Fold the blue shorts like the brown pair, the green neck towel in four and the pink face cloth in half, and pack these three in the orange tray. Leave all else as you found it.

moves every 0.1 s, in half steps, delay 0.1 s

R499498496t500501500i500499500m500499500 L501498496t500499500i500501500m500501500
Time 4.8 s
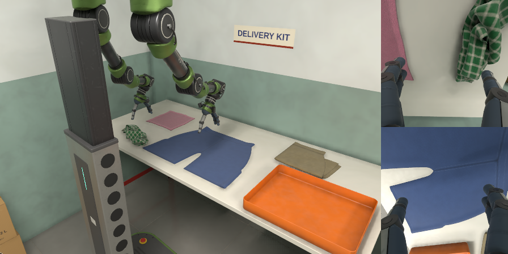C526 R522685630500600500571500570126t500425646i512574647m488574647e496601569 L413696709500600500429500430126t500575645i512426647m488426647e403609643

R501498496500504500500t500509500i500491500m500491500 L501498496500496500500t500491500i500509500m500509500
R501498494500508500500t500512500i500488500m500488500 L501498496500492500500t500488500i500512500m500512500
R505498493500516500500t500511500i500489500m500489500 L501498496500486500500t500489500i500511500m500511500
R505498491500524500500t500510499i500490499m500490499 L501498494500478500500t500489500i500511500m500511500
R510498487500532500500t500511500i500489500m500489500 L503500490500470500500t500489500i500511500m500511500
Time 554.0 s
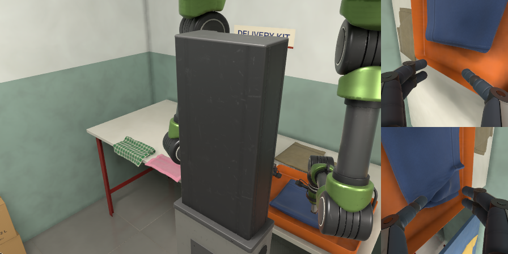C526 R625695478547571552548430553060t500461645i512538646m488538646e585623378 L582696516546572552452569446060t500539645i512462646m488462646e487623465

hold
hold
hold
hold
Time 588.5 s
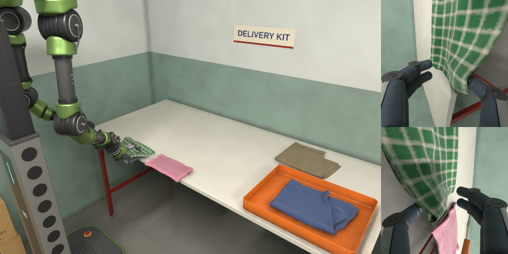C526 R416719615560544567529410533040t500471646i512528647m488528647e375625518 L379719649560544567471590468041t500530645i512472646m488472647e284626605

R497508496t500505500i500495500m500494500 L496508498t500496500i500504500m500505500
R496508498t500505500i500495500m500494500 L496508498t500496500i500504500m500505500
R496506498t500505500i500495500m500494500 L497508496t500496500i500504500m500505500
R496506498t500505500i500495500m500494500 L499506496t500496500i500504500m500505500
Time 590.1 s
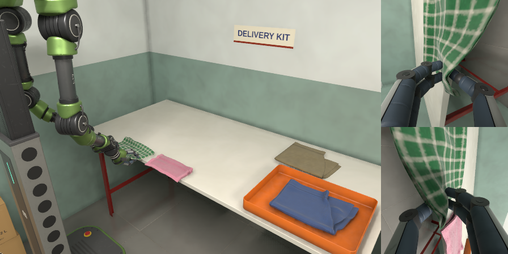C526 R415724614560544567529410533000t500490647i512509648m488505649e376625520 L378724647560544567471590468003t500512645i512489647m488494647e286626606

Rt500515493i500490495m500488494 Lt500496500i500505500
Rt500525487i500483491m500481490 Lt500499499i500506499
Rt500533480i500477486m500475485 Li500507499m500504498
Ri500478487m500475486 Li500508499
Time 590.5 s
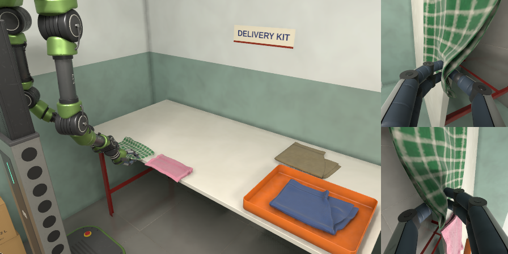C526 R415724614560544567529410533000t500491647i512506648m488504648e376625520 L378724647560544567471590468002t500512647i512492648m488494648e286626606

Rt500529482 Lt500497499i500505499m500504498
Lt500487495i500508496m500512495
Lt500477488i500515491m500519490
Lt500470483i500521487m500525486
R500496500 L500496500498500500500
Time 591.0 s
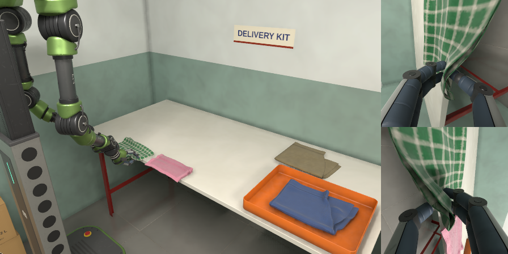C526 R415724614560544567529410533000t500492646i512505647m488504648e376625520 L378724647560544567471590468000t500512646i512495647m488495648e286626606

R500492500500500502500 L500492502498500502500
R502484500498500504500 L500484502496500503500
R504478502496500503500 L501478504
R505472505493500505500 L503472506495500505500
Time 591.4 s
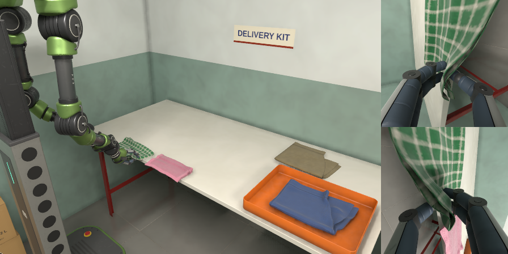C526 R415722614559546566531411534000t500492646i512505647m488504648e375625519 L378722647559545566470589466000t500512646i512496647m488495648e285626606

R507468507493500505500 L505468509493500505500
R509466507493500505500 L507466509493500507500
R509466509493500505500 L507466509493500505500
R509466509493500505500 L509466509495500505500
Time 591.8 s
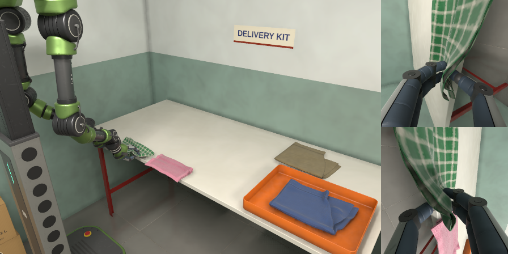C526 R417717615558550565533413537000t500492646i512505647m488504648e374624517 L379717649558550564467587463000t500512646i512496647m488495648e283625605

R511466511495500505500 L509466511495500505500
R513466512495500505500 L510466513495500505500
R512468514495500505500 L512468514493500505500
R512472514496500503500 L512472514
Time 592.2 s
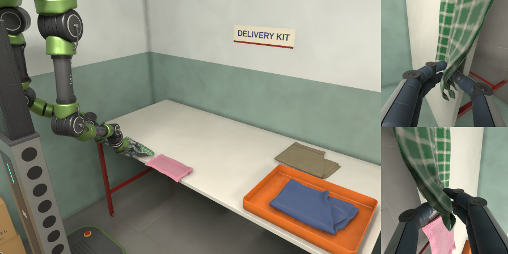C526 R418712617556554563536416540000t500492646i512505647m488504648e373624517 L381712651556554563464584460000t500512646i512496647m488495648e282625604

R511476511496500503500 L512476514496500503500
R509480509 L509482511
R507486507498500502500 L507484509498500504500
R503490504
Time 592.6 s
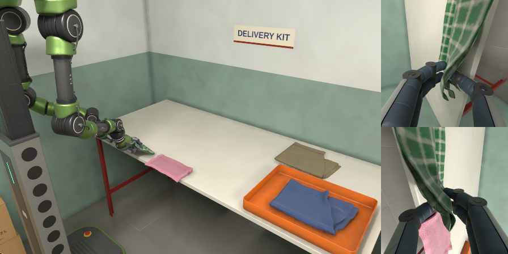C526 R420708619555557562538418542000t500492646i512505647m488504648e373625518 L383708653555557561462582458000t500512646i512496647m488495648e283625604

hold
hold
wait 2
R502492502498500502500 L502492502
R505484507 L505482507498500502500
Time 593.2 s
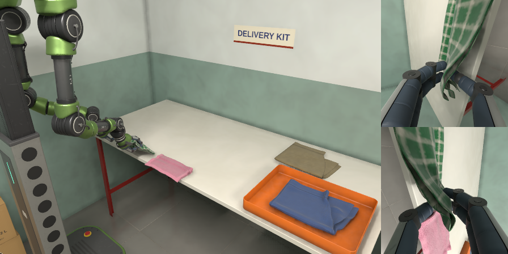C526 R421707620554557561538418543000t500492646i512505647m488504648e373625518 L383707654555558561462582457000t500512646i512496647m488495648e284625604

R512470514496500503500 L510470513496500503500
R516462520495500505500 L516460520493500505500
R523450527493500507500 L521452527493500505500
R528444532493502507500 L528444530493500507500
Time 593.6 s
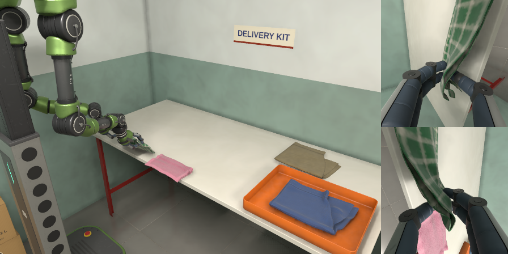C526 R423703622553560560540420545000t500492646i512505647m488504648e373625520 L385702656554560559460580455000t500512646i512496647m488495648e285626604

R534440533491502507500 L532440534493500507500
R536440535493500505500 L536440535493500507500
R538442535493500505500 L538442535493500507500
R540444535493500505500 L542444534495498505500
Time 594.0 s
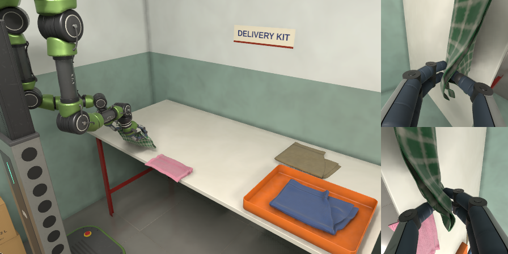C526 R428693628551565557543424548000t500492646i512505647m488504648e375626526 L390693662551565556457576452000t500512646i512496647m488495648e291626605

R544444534493500505500 L544446534495498505500
R546448534 L546448532495500505500
R548452534496500503500 L548450534
R550456535 L550454535496500503500
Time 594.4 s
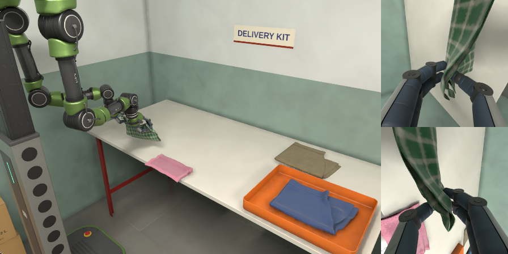C526 R436684634549568555545427551000t500492646i512505647m488504648e378626534 L398684668549568554454573449000t500512646i512496647m488495648e300626609

R554458533496502503500 L552460535
R556462533 L556464533
R560466532 L561466530498500502500
R563470528 L563470528
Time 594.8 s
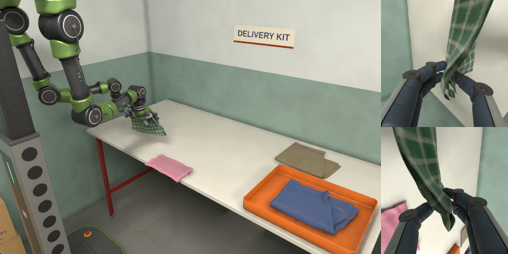C526 R445677640548570553547429552000t500492646i512505647m488504648e383626543 L407677674548570553454572448000t500512646i512496647m488495648e310625614

R559476524 L559474524
R552480519500500500500 L552480519
R540486515 L541486513
R529490510 L529490510
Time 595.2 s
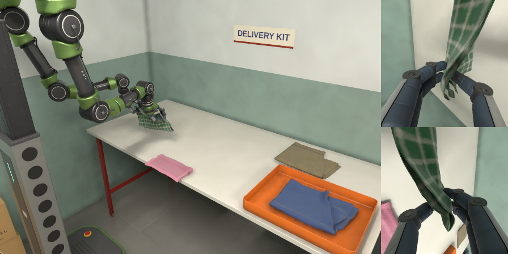C526 R455674644548570553547429552000t500492646i512505647m488504648e389624551 L418674678547571553453571447000t500512646i512496647m488495648e321622620

R516494504 L515494506
R506494501
hold
hold
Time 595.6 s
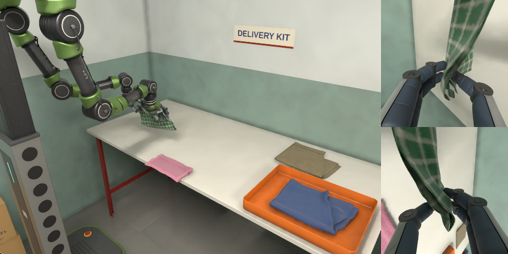C526 R459673645548570553547429552000t500492646i512505647m488504648e391623554 L421673679547570553453571447000t500512646i512496647m488495648e325620621

hold
L498498498
hold
B500498500
B501495500
B502490500
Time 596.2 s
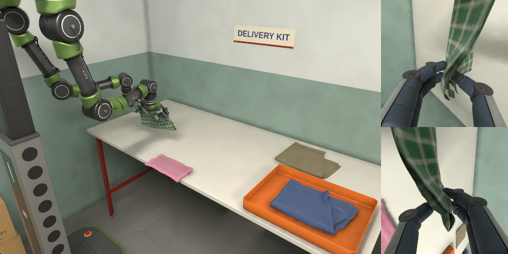C526 R459673645548570553547429552000t500492646i512505647m488504648e391623554 L421673679548570553453571447000t500512646i512496647m488495648e325620621

B502486500
R502500496500498502500 B503481500
R502500496 B504477500
B505473500
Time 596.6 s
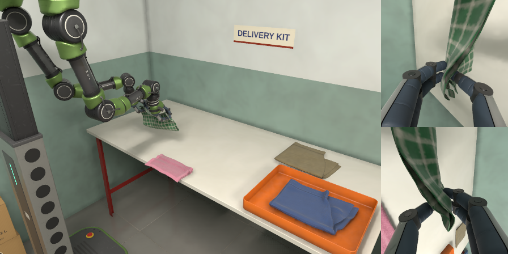C526 R464673642547571553547429553000t500492646i512505647m488504648e396623551 L426673676548570553453571447000t500512646i512496647m488495648e329620618

R500500498500500500500 B505469500
B505464500
B506460500
B506457500
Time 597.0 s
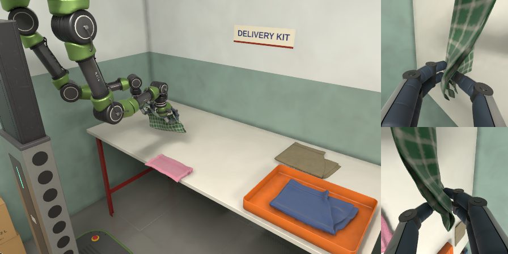C526 R475673635547571553547429553000t500492646i512505647m488504648e407623544 L438673669548570553453571447000t500512646i512496647m488495648e340620612

B507454500
B508450500
B509447500
B509443500
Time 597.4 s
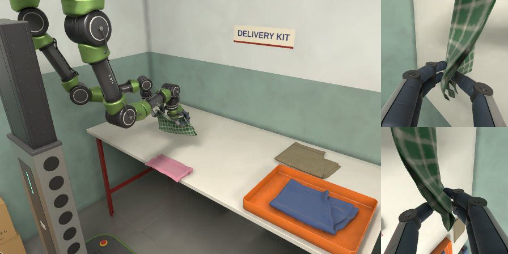C526 R492673624547571553547429553000t500492646i512505647m488504648e423623534 L454673658548570553453571447000t500512646i512496647m488495648e356620601

B509441500
R501498496 B510438500
B510436500
L498498498 B511433500
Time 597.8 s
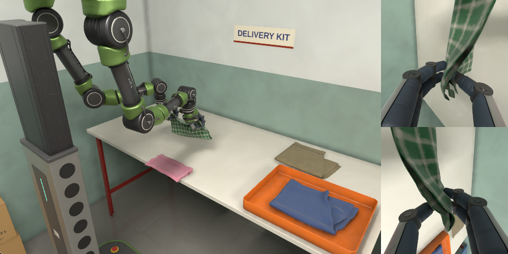C526 R513673611547571553547429553000t500492646i512505647m488504648e444623521 L476673645548570553453571447000t500512646i512496647m488495648e377620589

B511432500
B511430500
B511429501
B512427501
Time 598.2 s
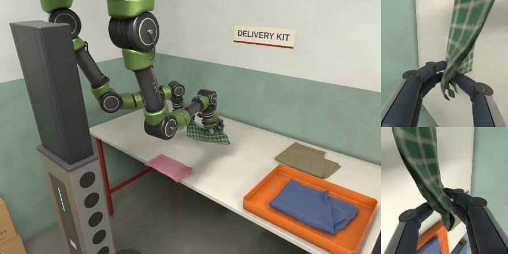C526 R538673596547571553547429553000t500492646i512505647m488504648e468623506 L500673630547570553453571447000t500512646i512496647m488495648e400620573

B512427500
B511426500
B511426500
B512426500
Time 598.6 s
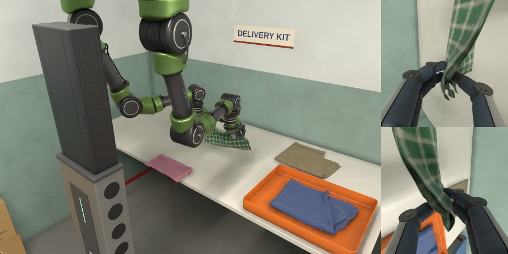C526 R564673580547571553547429553000t500492646i512505647m488504648e493623490 L526673613547570553453571447000t500512646i512496647m488495648e426620557

B512426500
B511427500
B511427500
B511429500
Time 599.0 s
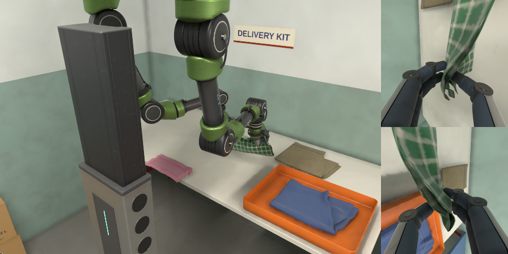C526 R590673563547571553547429553000t500492646i512505647m488504648e519623473 L552673597547571553453571447000t500512646i512496647m488495648e452620541

B511430500
B511432500
B511433500
B511435500
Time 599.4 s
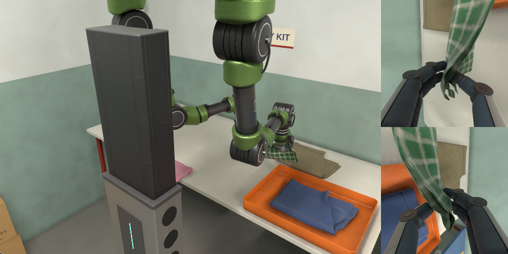C526 R614673548547571553547429553000t500492646i512505647m488504648e544623458 L576672581547570553453571447000t500512646i512496647m488495648e477620525

B510438500
B509440500
B509443500
B508446500
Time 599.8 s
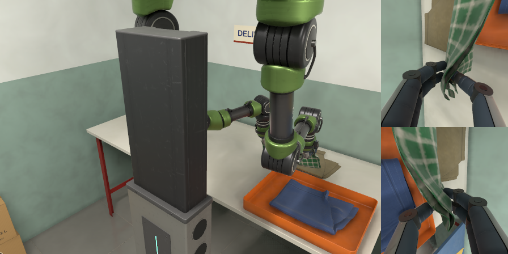C526 R636673534547571553547429553000t500492646i512505647m488504648e566623444 L598673568547570553453571447000t500512646i512496647m488495648e499620511

B508450500
B507453500
B507457500
B506460500
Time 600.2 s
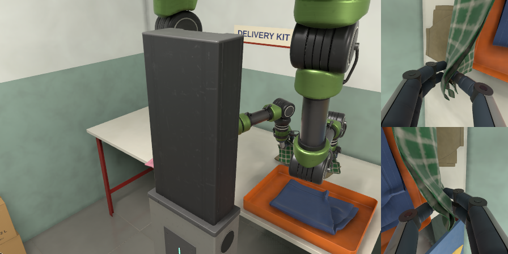C526 R654673523547571553547429553000t500492646i512505647m488504648e584623432 L616673556547570553453571447000t500512646i512496647m488495648e517620500

B506464500
B505468501
B505472501
B504476500
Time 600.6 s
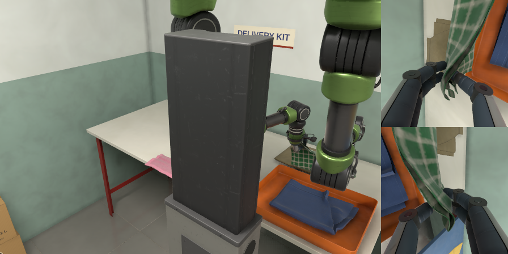C526 R666673515547571553547429553000t500492646i512505647m488504648e598623424 L628673549547570553453571447000t500512646i512496647m488495648e530620492

B503481499
B502486500
B501490500
B501494500
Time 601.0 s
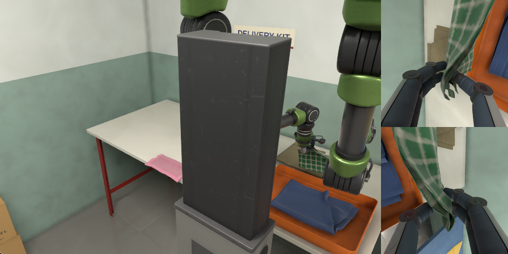C526 R672673511547571553547429553000t500492646i512505647m488504648e605623420 L634673545547570553453571447000t500512646i512496647m488495648e537620487

hold
hold
hold
hold
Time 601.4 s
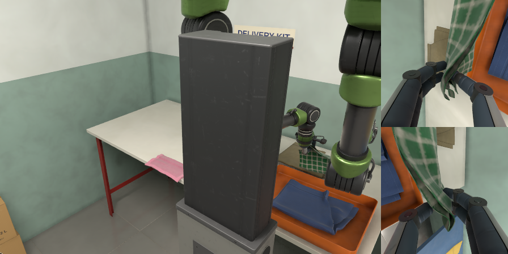C526 R673673511547571553547429553000t500492646i512505647m488504648e606623419 L635673544547570553453571447000t500512646i512496647m488495648e539620486

hold
hold
R497500496 L495500495
R493502491 L491504493500500502500
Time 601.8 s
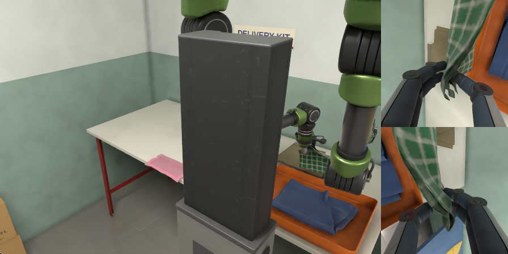C526 R673673511547571553547429553000t500492646i512505647m488504648e606623419 L635673545547570553453571447000t500512646i512496647m488495648e539620486

R488508486498500502500 L485510488
R482512484 L482514484498498502500
R478518479498500502500 L478520479498498502500
R477524477498500502500 L477524477496500503500
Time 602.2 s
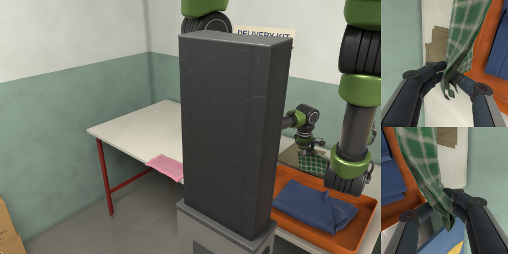C526 R671675509546572552548430554000t500492646i512505647m488504648e605624418 L633675543546571553453570447000t500512646i512496647m488495648e537621485

R477530477498500504500 L477530475496500503500
R480534479496500503500 L479534477496500503500
R482536482496500503500 L482536482498500504500
R484538482496500503500 L484538484498500504500
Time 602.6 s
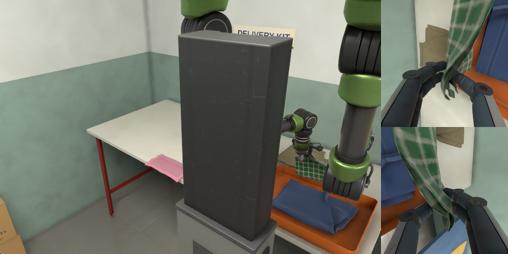C526 R668680505545573551549432555000t500492646i512505647m488504648e603624415 L630680539545573551452568445000t500512646i512496647m488495648e535622484

R484538482496500503500 L484538484496500503500
R482536482496500503500 L482536482496500503500
R479532477496500503500 L479532477493500505500
R475528475495500505500 L477528473
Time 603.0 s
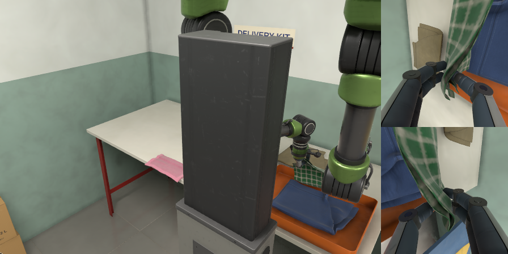C526 R665687502543576549550435557000t500492646i512505647m488504648e602625413 L627687536543576549450566443000t500512646i512496647m488495648e533622483

R474524470495500505500 L474524470493500505500
R474522470495500505500 L472522470493500505500
R474522470493500505500 L474522470493500505500
R475524473493500505500 L473524472493500505500
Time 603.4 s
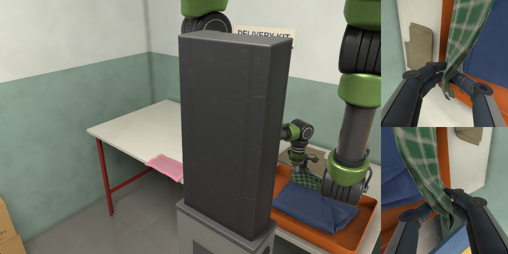C526 R661691498541578547552438558000t500492646i512505647m488504648e600625411 L623691531541579546448562441000t500512646i512496647m488495648e531623482

R475526473493500505500 L475526473495500505500
R475528473493500505500 L475528475495500505500
R475528473493500505500 L475530473493500505500
R477528475493500505500 L477530475493500505500t500472484
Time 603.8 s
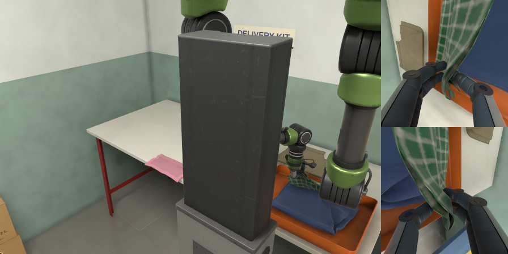C526 R657696493539581543554442561000t500492646i512505647m488504648e598626408 L619696527538581544446558439000t500512646i512496647m488495648e529624480

R477530475493500507500 L477530475493500505500
R479532477493500507500 L479532477493500507500
R481534477493500507500 L480534479493500507500
R482536480493500505500 L482536480493500507500
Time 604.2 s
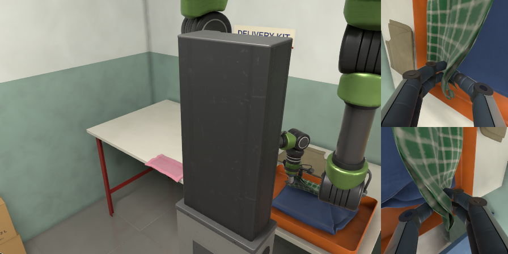C526 R653701489536584540556446563000t500492646i512505647m488504648e597626407 L615701522535584541444554437000t500512646i512496647m488495648e527624479

R482538482493500505500 L484536482493500505500
R484538484493500507500 L484536484491500505500
R486534486493500507500 L486534486493500505500
R489530489 L487530488493500505500
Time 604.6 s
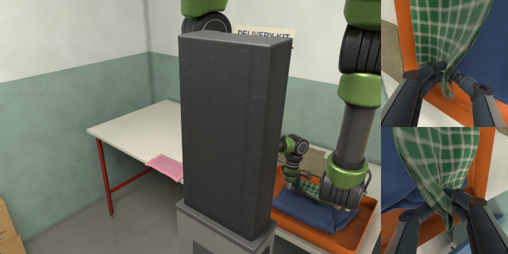C526 R651708486532587537558451565000t500492646i512505647m488504648e598626407 L613708519532587537443549434000t500512646i512496646m488495648e528624480

R491524491496500503500 L491524491495500505500
R493518493496500503500 L495518493496500503500
L497510496
hold
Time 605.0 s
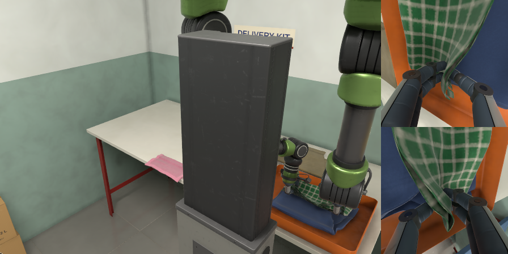C526 R649712484530589534559454567000t500492646i512505647m488504648e598626408 L611712518530589534441546433000t500512646i512496646m488495648e530624480

L498500500
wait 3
Rt500528483i500479489m500476487 Li500520489
Rt500520488i500486492m500484490 Lt500479489i500513493m500516491
Rt500504496i500500497m500500496 Lt500494496i500499497m500501496
Rt500492500i500510500m500510499 Lt500504500i500489500m500490499
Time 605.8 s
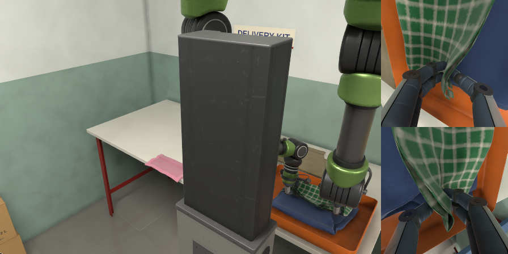C526 R649713484530589534559455567000t500492645i512505646m488505647e599625409 L611713518530589534441545433000t500511646i512495647m488495648e530623480

Rt500490501i500511501m500512500 Lt500506500i500489500m500489499
Rt500489501i500511501m500512500 Lt500508501i500489501m500490500
Rt500495500i500505500m500506500 Lt500504500i500495500m500495500
Rt500499500i500501500m500501500 Lt500501500i500499500m500499500
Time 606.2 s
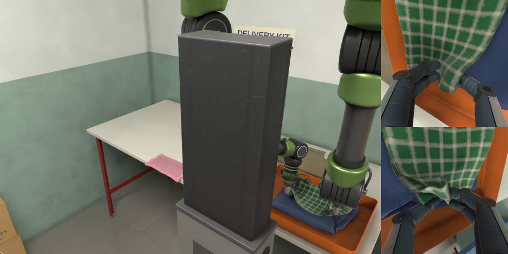C526 R649713484530589534559455567017t500482645i512516647m488516646e599625409 L611713518530589534441545433016t500517645i512484646m488484646e530623480

hold
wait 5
R497500496502500498500 L497498496502500498500
R495500493504500497500 L493496493
R491500491 L491496491504500497500
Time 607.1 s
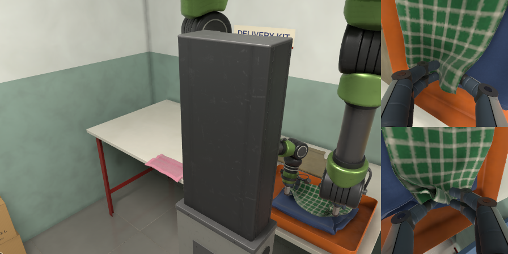C526 R649713484530589534559455567017t500482645i512516647m488516646e599625409 L611713518530589534441546433017t500517645i512484646m488484646e530623480

R491500491504500497500 L489496491504500497500
R491500491504500497500 L491498491505500495500
R491502491505500495500 L493496493504500497500
L493498493
